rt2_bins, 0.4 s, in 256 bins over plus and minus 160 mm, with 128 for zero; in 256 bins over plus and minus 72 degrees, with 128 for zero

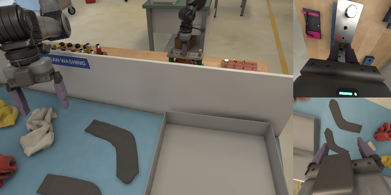R 598 -221 386, 24 0 -97, 0 -100 0, 94. L 9 352 132, 1 -1 -100, 88 -48 1, 24. Base. Camera 1017 15 727, -75 6 -66, 16 98 -9

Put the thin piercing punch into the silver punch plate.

0 128 128 128 128 128 128 0 136 152 168 128 128 128 179 128 128 128
